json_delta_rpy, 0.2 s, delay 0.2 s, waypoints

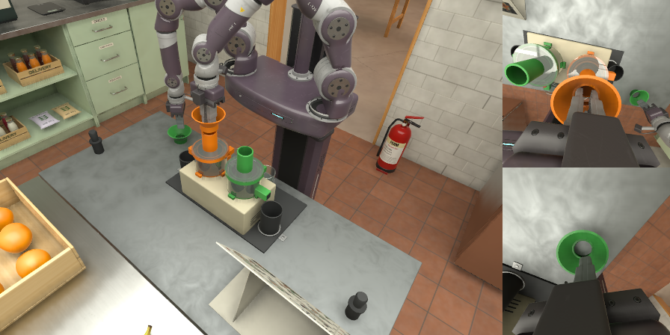R 200 -399 76, -1 2 -100, -71 -71 0, 0. L 319 -71 325, 0 1 -100, 6 -100 -1, 15. Base. Camera 859 563 903, -56 -47 -68, -67 74 4

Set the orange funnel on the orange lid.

{"right": {"position": {"x": 0.1, "y": 1.0, "z": 0.6}, "rotation": {"roll": -0.4, "pitch": 0.2, "yaw": -0.4}}, "left": {"position": {"x": -0.3, "y": -2.8, "z": -3.7}, "rotation": {"roll": -0.2, "pitch": 0.4, "yaw": -0.4}, "grip": 0.20}, "base": {"forward": 0.0, "left": -0.2, "turn_left": 0.0}}
